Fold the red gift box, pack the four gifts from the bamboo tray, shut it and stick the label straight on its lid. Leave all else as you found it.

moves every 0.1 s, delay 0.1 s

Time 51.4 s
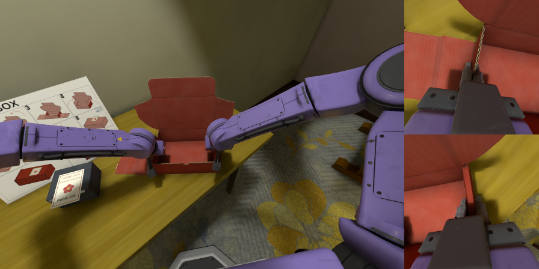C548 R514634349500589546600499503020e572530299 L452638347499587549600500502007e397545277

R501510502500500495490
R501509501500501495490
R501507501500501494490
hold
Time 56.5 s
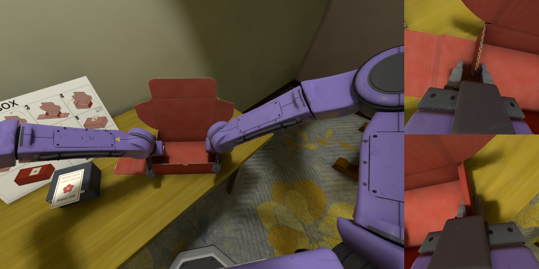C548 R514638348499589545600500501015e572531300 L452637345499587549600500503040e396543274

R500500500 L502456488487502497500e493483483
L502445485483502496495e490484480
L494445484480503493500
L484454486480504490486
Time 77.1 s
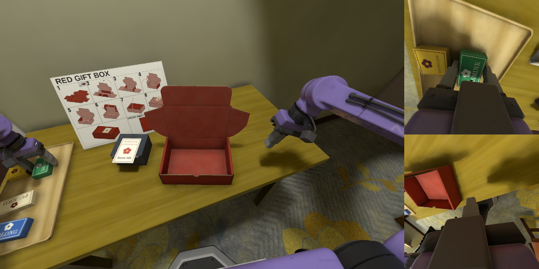C548 R555608331466594499594534499000e627561266 L343638328501600501591499542056e374558255

L500499500500500500497
hold
L500500500500500500497
hold
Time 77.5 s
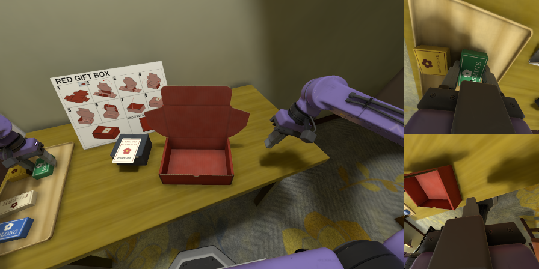C548 R555608331466594499594534499000e627561266 L343638328501600501591499542052e374558255

L500500500500500500497
hold
L500500500500500500497
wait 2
L500487500
L501473500
L507457499500502500500
L517447498500505500500
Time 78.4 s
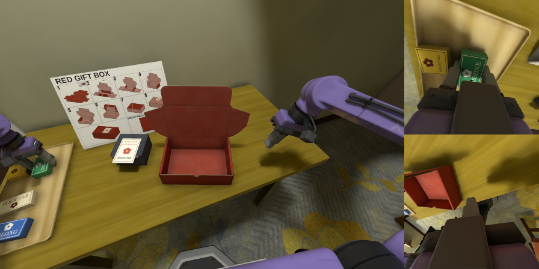C548 R556608331466594499594534499000e627561266 L343634328501600501591499542052e374555253

L534449497500512501500e498477479
L549456498500519501500e498479478
L562468497500524501500e498484479
L568477497500527500500e500486484
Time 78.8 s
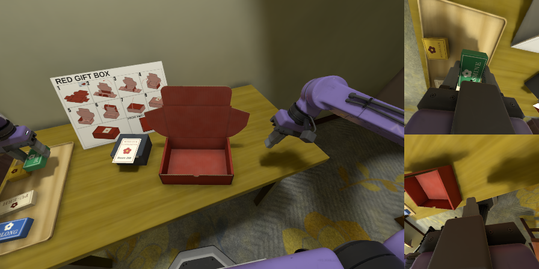C548 R555608331466594499594534499000e627561266 L353620328500600501595500530052e374549247

L572485497500528500500e501489489
L573491497500528500500e502490494
L574496497500528500500e503491499
L574498496499528500500e505492504
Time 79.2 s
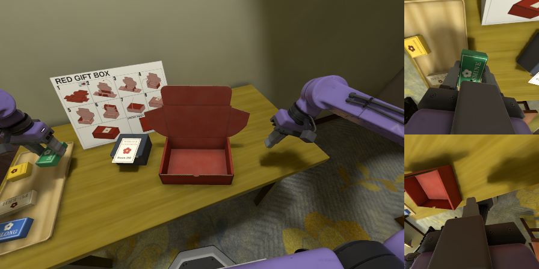C548 R555608331466594499594534499000e627561266 L374615327500600501600500502052e374545244

L574499496499528500500
L573499496499528500500
L573500496500528499500
L573500497500528499500
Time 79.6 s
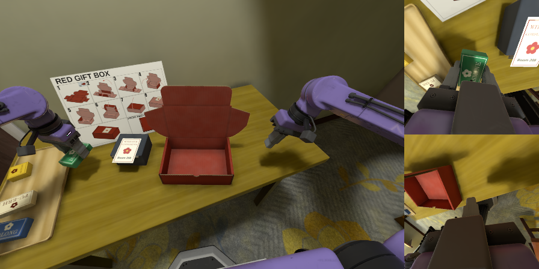C548 R555608331466594499594534499000e627561266 L396615326499600501596501473052e377542247

L573500497500528499500e515490521
L573500497500528500500e517491524
L573500496500528500500e519492526
L573500496500528500500e522491528
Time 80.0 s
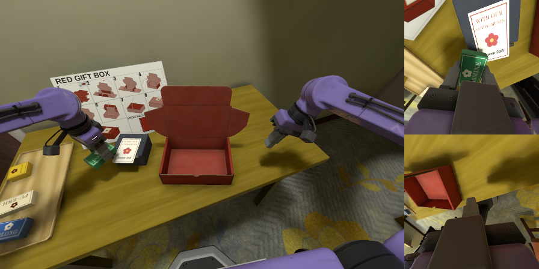C548 R555608331466594499594534499000e627561266 L418615326500600501584501446052e382539254

L573500496500528499500e525491529
L573500497500528499500e528492531
L573500497500528499500e531493532
L573499497500528499500e534495532
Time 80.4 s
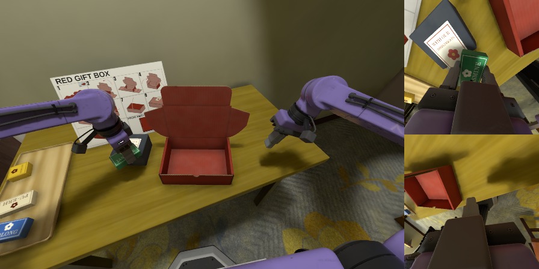C548 R555608331466594499594534499000e627561266 L440615325500600501565500424052e390536263

L572499497500528500500e537497532
L572499497500528500500e539499532
L573500497501528500500e542501532
L573500497500528499500
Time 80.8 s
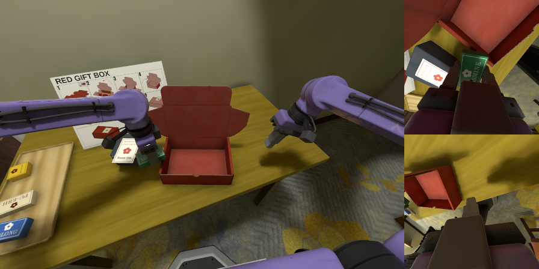C548 R555608331466594499594534499000e627561266 L461614324500600500540500408052e402535273

L573500497500527499500
L571499497500527499500
L563499497501524499500e543508522
L552499498501520499500
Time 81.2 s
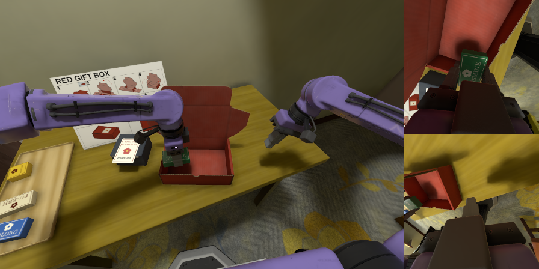C548 R555608331466594499594534499000e626561266 L483614323500600500513500401052e417536281

L534500498501513499500
hold
hold
L502499500
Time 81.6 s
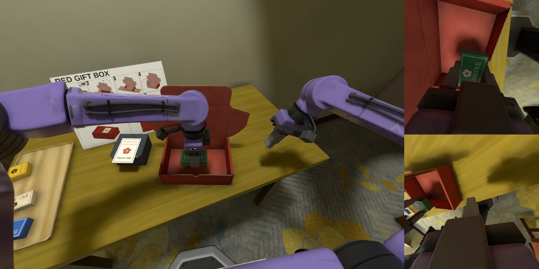C548 R555608331466594499594534499000e626561266 L494614323500600501498501400052e422538284

hold
hold
hold
L500507501
L500515501
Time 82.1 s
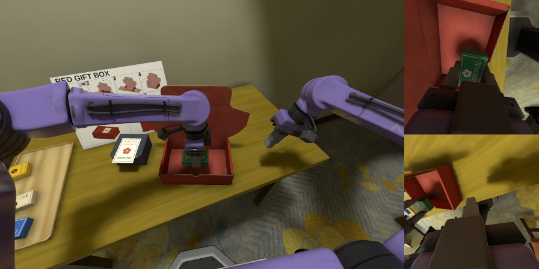C548 R555608331466594499594534499000e626561266 L494614323501600501498501400052e422538284

L500527500
L500536500e503517510
L500542500e503520511
L500543500e504522512
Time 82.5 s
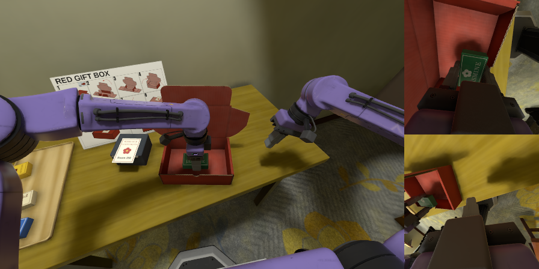C548 R555608331466594499594534499000e626561266 L494624323501600501498501400052e423542286

L499539500
L499533500500500500500
L500523500
L500516499
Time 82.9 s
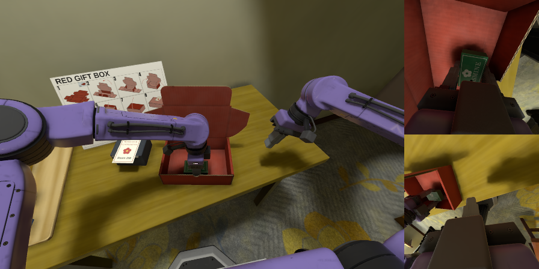C548 R555608331466594499594534499000e627561266 L494635323501600501498501400052e424547289

L500511500
L500508500500500500505
L500506500
L500503500
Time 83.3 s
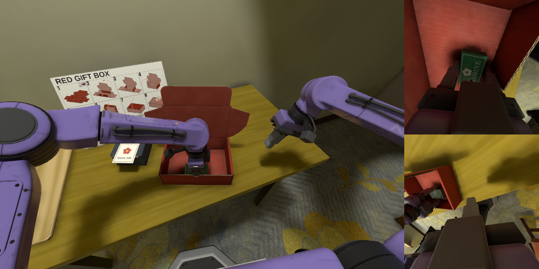C548 R555608331466594499594534499000e627561266 L494638323500600501498501400057e425549290

hold
hold
hold
L500488500
L500474500
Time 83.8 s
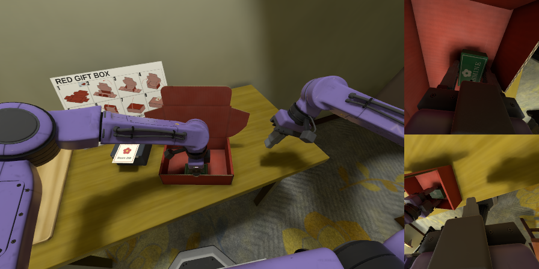C548 R555608331466594499594534499000e627561266 L494638323500600501498501400057e425548290

L500454500e493480490
L498442499e491475486
L490440499500497500500e486473483
L479447499500493500503e480474481
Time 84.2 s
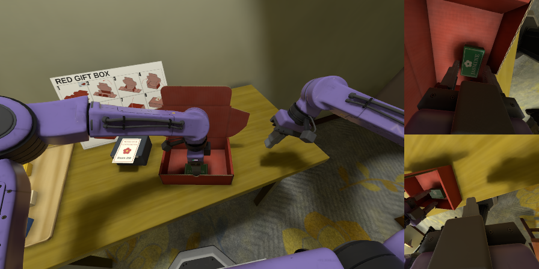C548 R555608331466594499594534499000e626561266 L494623323501600501498501400057e422541286

L461464499499486500500e469479478
L445480499499481500500e459485476
L433492499499477500500e452490472
L427497499499475500503e450494470
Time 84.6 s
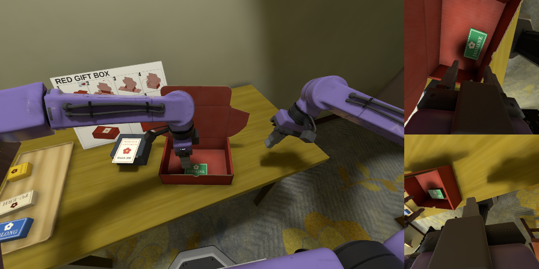C548 R555608331466594499594534499000e626561266 L480614323501600501515501401060e411536279

L426500499500474500500e451497467
L425500499500473500500e453500466
L425501499500473500500e455502464
L425501499499473500504e458504464
